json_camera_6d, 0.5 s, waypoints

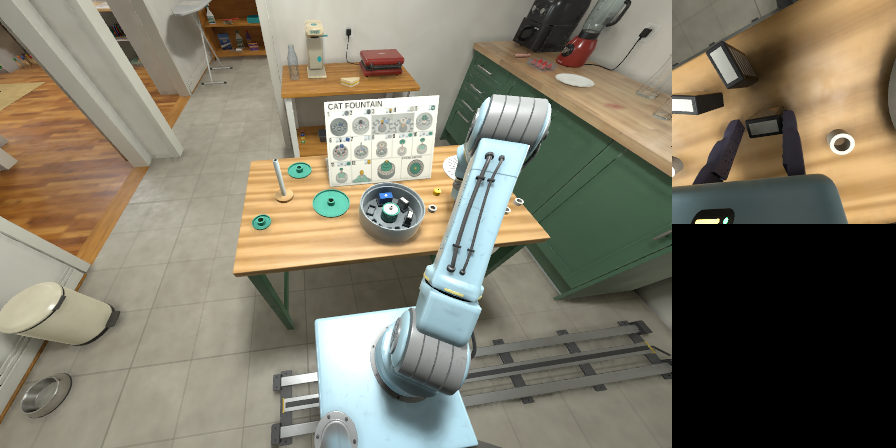R 412 -37 768, -2 89 46, -100 -4 4, 47. Base. Camera 1490, 0 -60 -80
{"arm": {"position": [0.412, -0.037, 0.768], "rotation": [-0.058, 0.461, -0.886, -0.998, -0.045, 0.043], "gripper": 0.047}, "base": [0.000, 0.000, 0.000]}

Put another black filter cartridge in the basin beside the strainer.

{"arm": {"position": [0.412, -0.037, 0.767], "rotation": [-0.058, 0.462, -0.885, -0.998, -0.044, 0.043], "gripper": 0.027}, "base": [0.000, 0.000, 0.000]}
